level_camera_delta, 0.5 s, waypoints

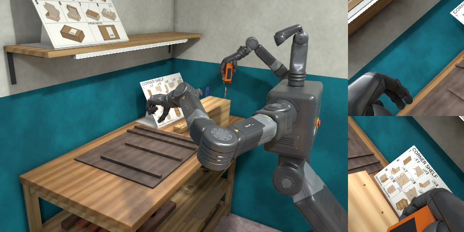R 323 352 1730, -7 100 4, -98 -8 17, 34, tips -3 21 122, 22 66 125, 7 74 126, -13 68 122, -28 68 109. L -61 417 1162, -30 91 30, 64 42 -64, 38, tips 15 -20 124, 24 -73 125, 6 -73 125, -10 -40 66, -21 -39 60. Base. Camera 689, 1 34 94, 100 -3 0

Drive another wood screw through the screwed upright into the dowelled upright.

R500507499500500500485t506525495i498488496m499490497r501496499l500500500 L500500500500500500501t500500500i500500500r500500501l501500500
